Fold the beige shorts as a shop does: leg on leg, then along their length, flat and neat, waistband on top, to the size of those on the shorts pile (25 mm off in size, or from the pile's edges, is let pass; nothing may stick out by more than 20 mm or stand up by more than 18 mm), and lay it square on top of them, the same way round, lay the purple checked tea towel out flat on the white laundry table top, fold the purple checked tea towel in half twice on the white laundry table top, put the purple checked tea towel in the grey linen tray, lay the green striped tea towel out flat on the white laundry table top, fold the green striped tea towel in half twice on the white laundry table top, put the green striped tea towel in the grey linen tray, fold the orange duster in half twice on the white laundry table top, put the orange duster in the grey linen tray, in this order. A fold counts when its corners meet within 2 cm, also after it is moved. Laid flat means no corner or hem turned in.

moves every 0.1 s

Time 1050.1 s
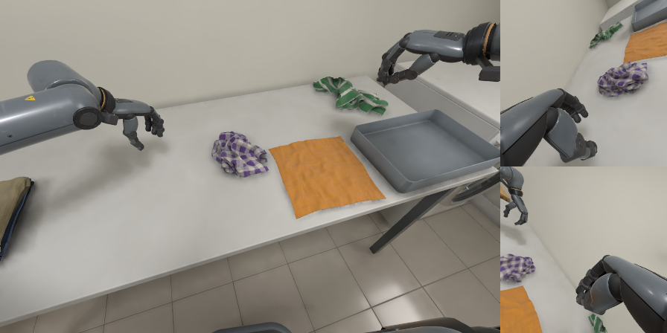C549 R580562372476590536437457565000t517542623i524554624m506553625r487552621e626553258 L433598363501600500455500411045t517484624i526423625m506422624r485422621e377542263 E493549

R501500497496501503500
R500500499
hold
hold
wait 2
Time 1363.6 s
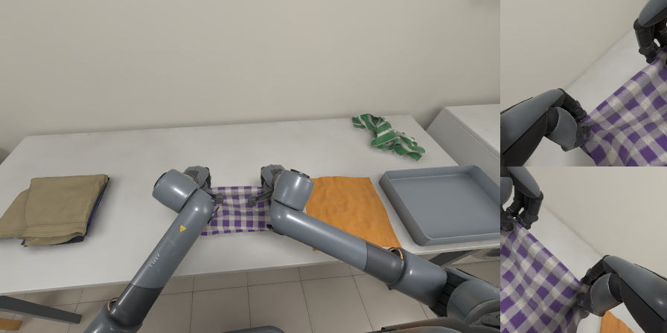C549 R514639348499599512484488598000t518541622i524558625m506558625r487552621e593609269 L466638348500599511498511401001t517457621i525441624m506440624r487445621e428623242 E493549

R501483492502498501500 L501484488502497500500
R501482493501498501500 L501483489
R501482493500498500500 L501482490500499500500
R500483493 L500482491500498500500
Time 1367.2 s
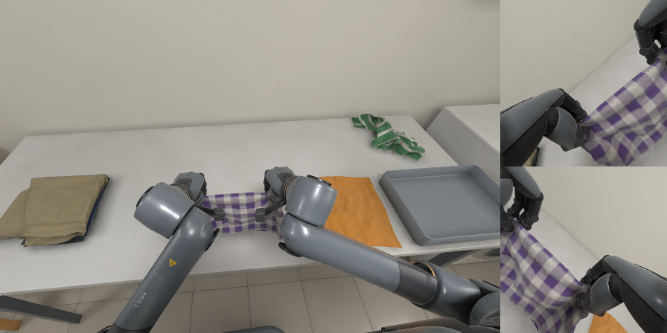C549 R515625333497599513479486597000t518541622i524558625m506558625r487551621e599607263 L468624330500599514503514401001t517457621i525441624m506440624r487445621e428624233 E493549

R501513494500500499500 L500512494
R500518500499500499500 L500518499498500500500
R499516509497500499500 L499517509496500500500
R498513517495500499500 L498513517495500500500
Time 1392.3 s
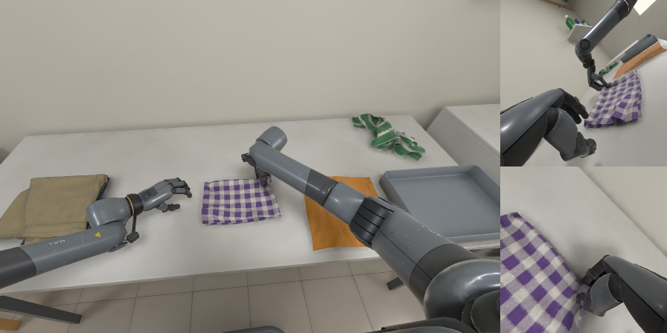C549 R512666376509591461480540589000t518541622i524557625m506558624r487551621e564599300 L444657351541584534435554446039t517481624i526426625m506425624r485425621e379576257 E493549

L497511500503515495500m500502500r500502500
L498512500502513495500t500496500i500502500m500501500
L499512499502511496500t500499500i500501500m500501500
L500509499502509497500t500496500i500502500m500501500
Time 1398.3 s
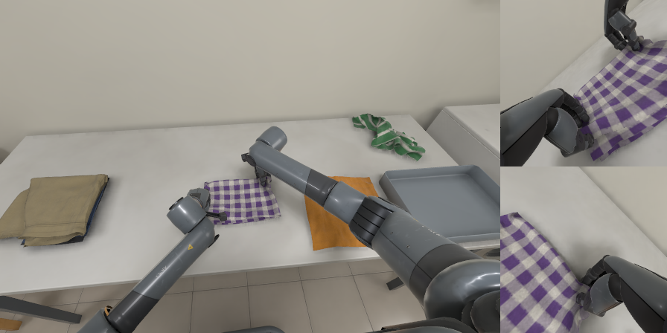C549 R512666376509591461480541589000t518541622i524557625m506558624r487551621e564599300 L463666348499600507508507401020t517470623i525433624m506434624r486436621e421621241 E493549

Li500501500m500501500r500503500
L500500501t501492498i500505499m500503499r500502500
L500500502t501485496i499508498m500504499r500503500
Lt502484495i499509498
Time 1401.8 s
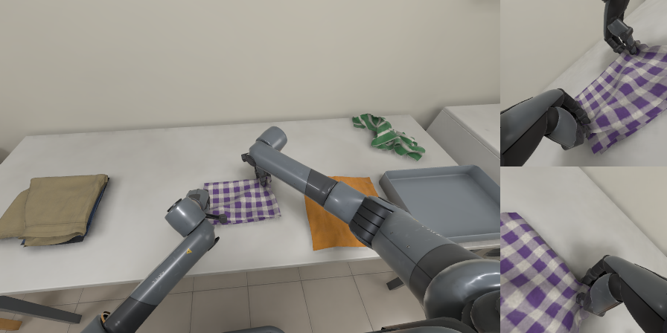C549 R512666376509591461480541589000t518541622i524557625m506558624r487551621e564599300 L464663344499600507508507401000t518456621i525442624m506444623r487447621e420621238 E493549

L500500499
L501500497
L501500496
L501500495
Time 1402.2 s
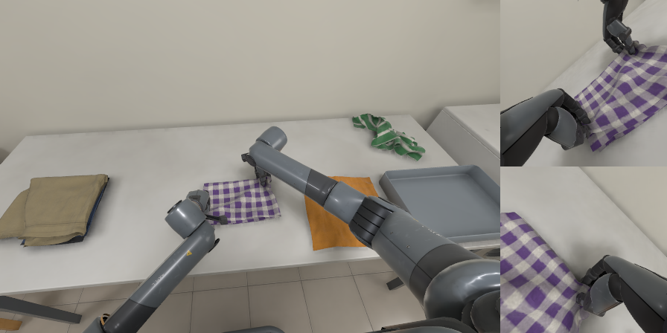C549 R512666376509591461480541589000t518541622i524557625m506558624r487551621e564599300 L464663343499600507508507401000t518456621i525442624m506444623r487447621e420622238 E493549

L501500495
L501500495
L501501496
L501503496
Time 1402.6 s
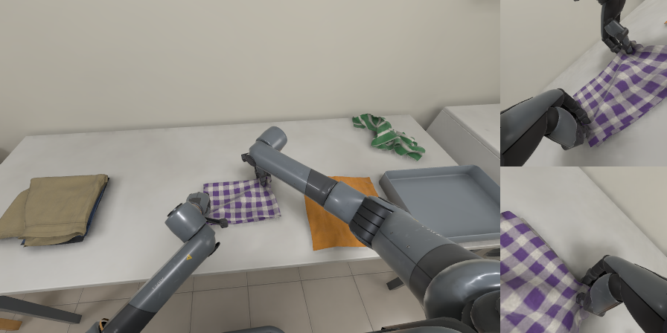C549 R512666376509591461480541589000t518541622i524557625m506558624r487551621e564599300 L464663341499600507508507401000t518456621i525442624m506444623r487447621e420622236 E493549

L501503496
L500503497
L500502498
L500502498
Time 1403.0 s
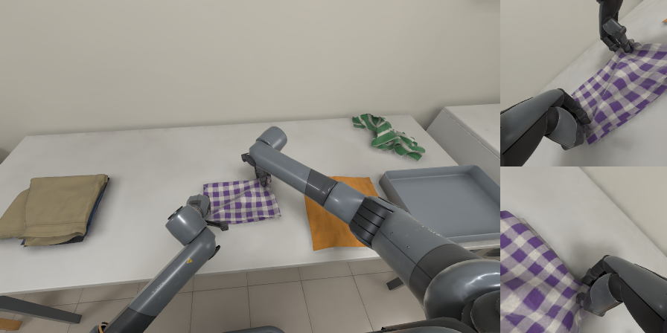C549 R512666376509591461480541589000t518541622i524557625m506558624r487551621e564599300 L464664340499600507508507401000t518456621i525442624m506444623r487447621e420622235 E493549

hold
hold
hold
L501501498t502484493i499513495m500505498
L502502496i499512495
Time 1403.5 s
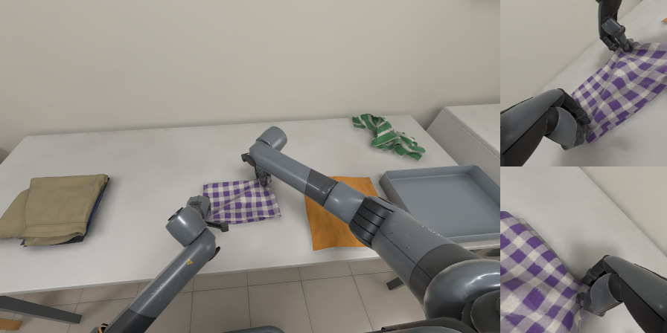C549 R512666376509591460480541589000t518541622i524557625m506558624r487551621e564599300 L465665339499600507508507401000t518456621i525442624m506444623r487447621e420622234 E493549

L501502496t501488495i499510496m500503499
L500501497t501490496i499509497
L500500497t500494498i499507498m500501500r500499500
Lt500504501i500502499m500498500r500495500
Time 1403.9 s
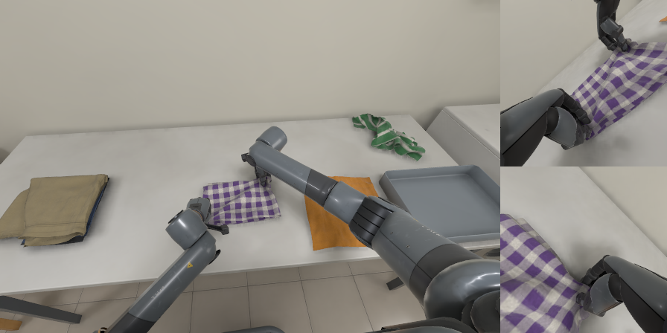C549 R512666376509591461480541589000t518541622i524557625m506558624r487551621e564599300 L465665338499600507508507401000t518456621i525441624m506444624r487446621e420622233 E493549

L500500499t499510502i500499500m500496501r499493500
L500500499t499511503i500498500m500496501
Lt499509502
Lt500505501i500497500m500497500r500497500
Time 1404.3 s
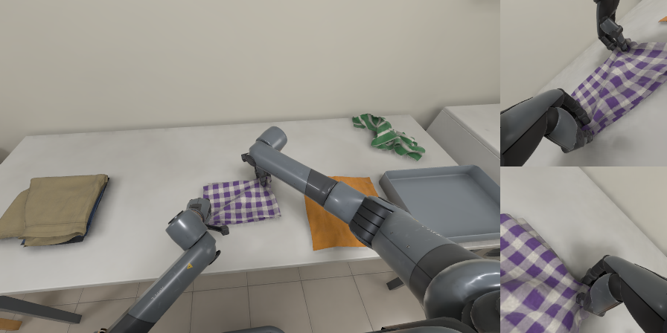C549 R512666376509591461480541589000t518541622i524557625m506558624r487551621e564599300 L465665338499600507508507401010t517467624i525440624m506440624r486440621e420622232 E493549

Li500498500m500498500r500498500
L500499499t500502500i500498500m500497500r500497500
Lt500502500
Lt500503500i500497500m500497500r500497500
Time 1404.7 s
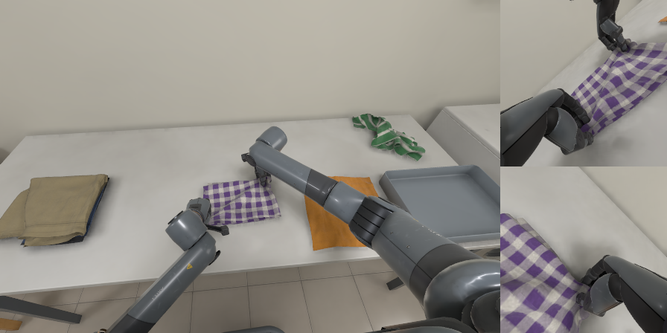C549 R512666376509591461480541589000t518541622i524557625m506558624r487551621e564599300 L465665337499600507508507401015t517469624i525438624m506437624r486437621e420622232 E493549

L500500499
L500499499t500503500i500497500m500498500r500498500
L500497498m500498500r500498500
L500494498t500503500i500497500m500497500r500497500
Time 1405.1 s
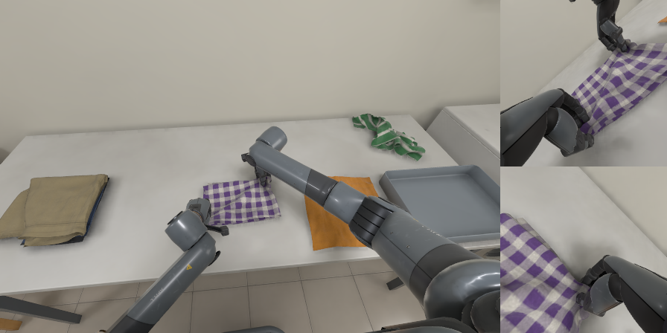C549 R512666376509591461480541589000t518541622i524557625m506558624r487551621e564599300 L465664337499600507508507401021t517472624i525434624m506434624r486434621e420622232 E493549

L499491498
L498489499t500503500i500497500m500497500r500498500
L496488498r500498500
L495487497t500503500i500498500m500497500r500497500
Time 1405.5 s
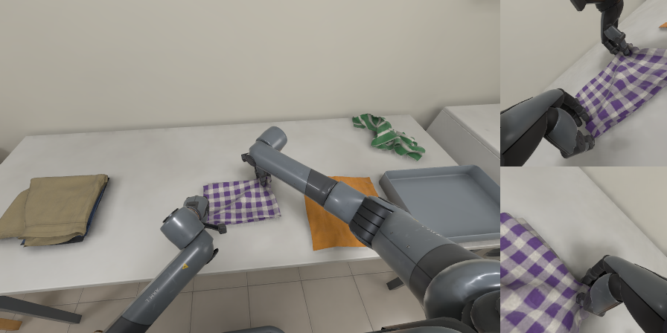C549 R512666376509591460480541589000t518541622i524557625m506558624r487551621e564599300 L464659336499600507508507401027t517475623i525431624m506431624r485431621e419622231 E493549

L493487497m500498500r500498500e492497499
L491487497i500498500r500498500
L492489498
L495493498
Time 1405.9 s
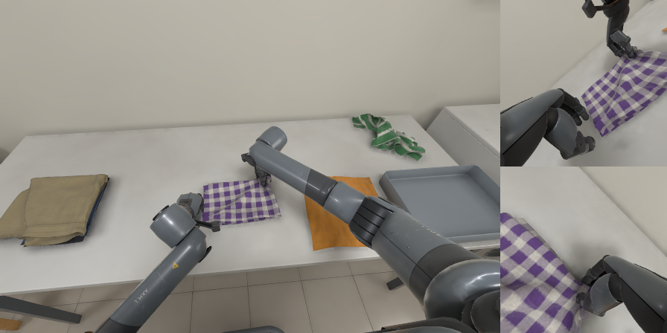C549 R512666376509591461480541589000t518541622i524557625m506558624r487551621e564599300 L460654335499600507508507401030t517477624i526429624m506430624r485429621e416620230 E493549

hold
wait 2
L500499500
hold
Rt502521491i499484494
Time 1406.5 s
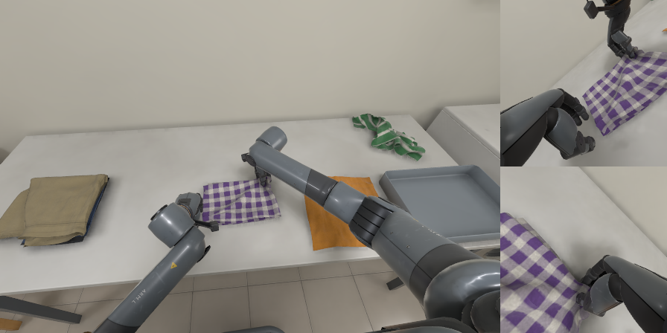C549 R512666376509591461480541589000t517541622i524557625m506558624r487551621e564599300 L460654335499600507508507401031t517477624i526429624m506430624r485429621e416620230 E493549

Rt501511496i499490496m500495498r500503500 L500500500
R500501500t500497501i500499499m500501500r499507500
Rt499493501i500502499m500502500
Rt499492501i500503499m500502500r499508500
Rt500493501i500503500m500502500r500504500
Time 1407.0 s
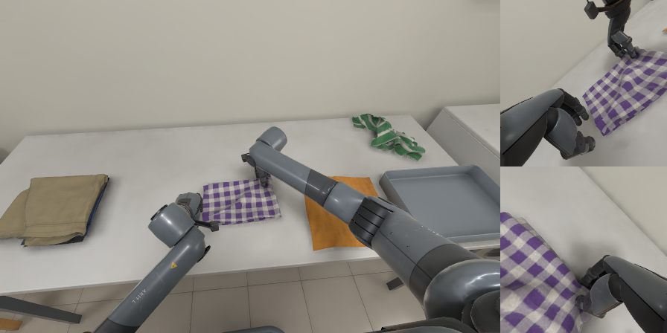C549 R512666376509591460480541589007t517535623i525559624m506559624r486558621e564599300 L460654335499600507508507401031t517477624i526429624m506430624r485429621e416620230 E493549

Ri500503500m500503500r500504500
Rm500502500
R500500501t500498500i500503500m500503500r500503500
hold
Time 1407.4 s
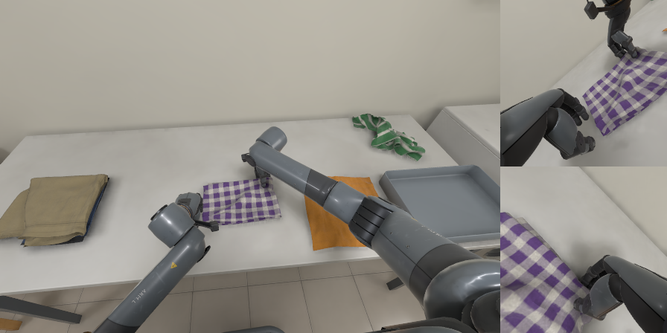C549 R512666377509591460480541589014t517531624i525562624m506562625r486562621e564599300 L460654335499600507508507401031t517477624i526429624m506430624r485429621e416620230 E493549

Rr500502500
hold
Rt500498500i500502500m500502500r500502500
Rr500502500
R500499501t500498500m500502500
hold
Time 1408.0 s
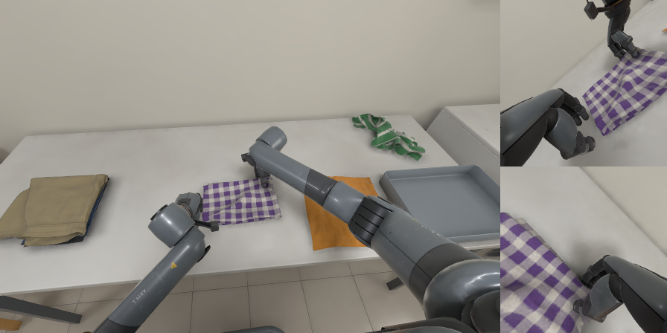C549 R512666377509591460480541589020t517529624i525565624m506565625r486565621e563599300 L460654335499600507508507401031t517477624i526429624m506430624r485429621e416620230 E493549

Rt500497500i500502500m500502500r500502500
R500499501m500502500r500502500
R500497502t500496500i500504500m500504500r500504500
R500495503
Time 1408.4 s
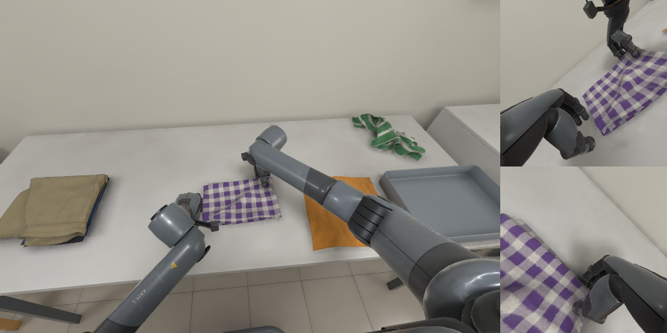C549 R511666377509591460480541589025t517526624i525567624m506568625r486568621e563599301 L460654335499600507508507401031t517477624i526429624m506430624r485429621e416620230 E493549

R500493504501500500500t500497500i500504500m500504500r500504500
R500492505503500501500m500502500r500502500
R500489506505500501500t500497500i500503500m500502500r500502500
R502486506507500502500t500498500
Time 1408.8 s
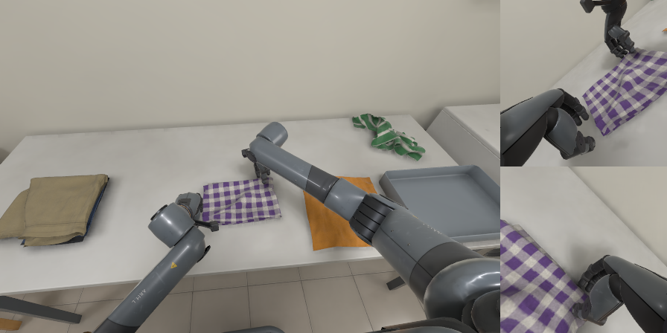C549 R511662380508593464480537591032t517523624i526571624m506571625r485571621e564598301 L460654335499600507508507401031t517477624i526429624m506430624r485429621e416620230 E493549

R503485505508500502500t500498500m500502500r500502500
R503486503508501502500
R504487501509501502500t500498500i500501500m500502500r500502500
R506487500509501502500m500501500
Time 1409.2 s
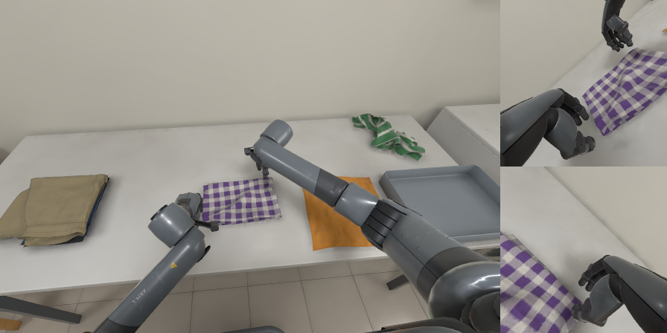C549 R513656382505597477480524595035t517521624i526573624m506573625r485573621e571600298 L460654335499600507508507401031t517477624i526429624m506430624r485429621e416620230 E493549

R507488499508502502500i500501500m500501500
R507490499507502501500
R505493499505501501500
R504495499504500501500
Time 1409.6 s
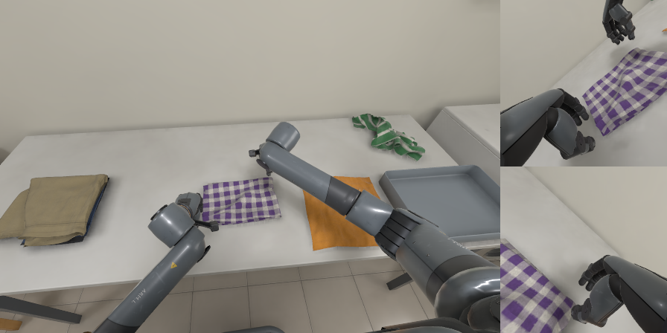C549 R515651382503599487481513597037t516520624i526573624m506574625r485574621e576602294 L460654335499600507508507401031t517477624i526429624m506430624r485429621e416620230 E493549

R503496500
hold
R500500500
hold
hold
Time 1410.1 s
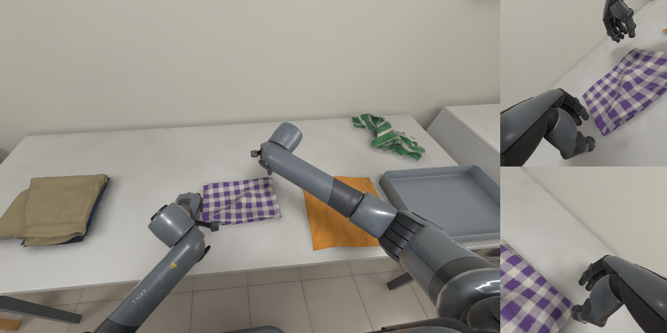C549 R516650382502599489481511598037t516520624i526573624m506574625r485574621e577602293 L460654335499600507508507401031t517477624i526429624m506430624r485429621e416620230 E493549

Lt505499500i500496501m500499500
Lt528487498i502480501m500487503r500495501
Lt548466486i504456493m500459502r498476502
Lt548447470i507438476m500440493r496454496
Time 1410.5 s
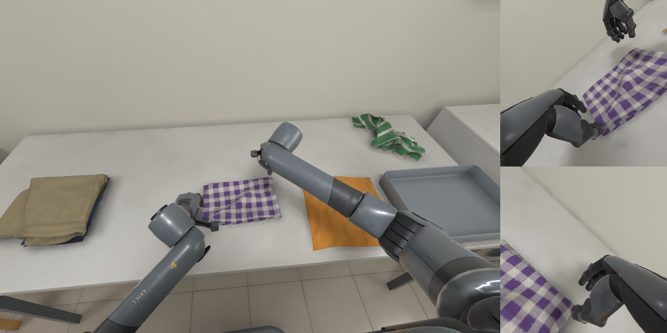C549 R516650382502599489481511598037t516520624i526573624m506574625r485574621e577602293 L460654335499600507508507401037t543466622i528410625m506415628r485422623e416620230 E493549

Lt523438457m500438479r494443483
Lt494447461m500460480r495451475
Lt484468477i501492493
Lt488487491i501494493m500490491
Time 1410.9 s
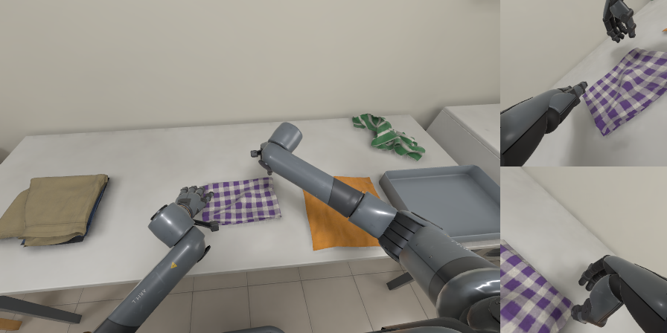C549 R516650382502599489481511598037t516520624i526573624m506574625r485574621e577602293 L460654335499600507508507401025t562399575i533361601m506353608r478359600e416620230 E493549

Lt494496498m500493493r499495495
R496500499501501500500 L501501498
R490500498 L502503494501501500500t499500500
R481500497m500499500r500499500 L503505489502501500500t501500500
